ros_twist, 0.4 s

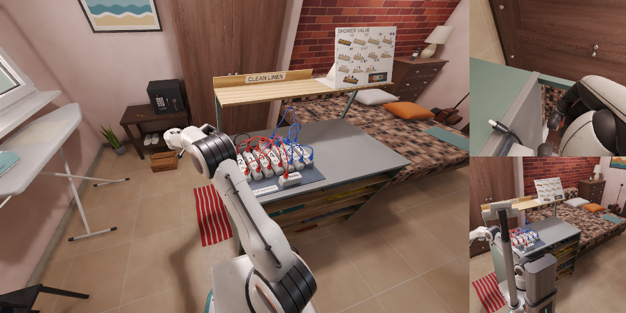R 775 29 941, -13 -85 -51, 99 -13 -4, 13, tips 24 42 154, 24 91 156, 9 62 105, -14 57 94, -30 55 84. Base. Head -15 43. Camera 23 136 1542, 71 -19 -68, -26 -97 0

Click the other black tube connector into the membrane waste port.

twist: {linear: {x: -0.008, y: -0.003, z: -0.062}, angular: {x: 0.94, y: 0.18, z: 0.06}}
gripper: {position: 0.010}
thumb: {thumb_x: 0.000, thumb_y: -0.001, thumb_z: 0.000}
index: {index_x: 0.000, index_y: -0.003, index_z: 0.001}
middle: {middle_x: 0.000, middle_y: 0.000, middle_z: 0.003}
ring: {ring_x: 0.000, ring_y: 0.002, ring_z: 0.002}
little: {little_x: 0.000, little_y: 0.000, little_z: 0.003}
cmd_vel: {linear: {x: 0.000, y: 0.000}, angular: {z: 0.000}}
head: {pan: 0.00, tilt: 0.00}
